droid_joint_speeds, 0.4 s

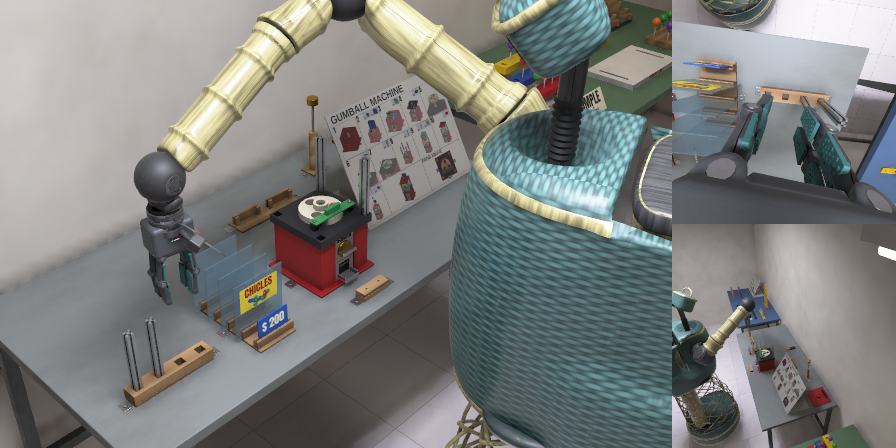R joints 125 1 55 95 -52 -60 -80, 669 193 223, -1 -1 -100, 48 88 -1, 40. Torso joints 597. Base. Camera -139 1202 1191, 36 -75 -55, -90 -43 0

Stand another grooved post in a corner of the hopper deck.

[-0.18, -0.18, 0.06, -0.28, -0.05, -0.07, -0.37, 0.65, 0.000, 0.000, 0.000, 0.000]
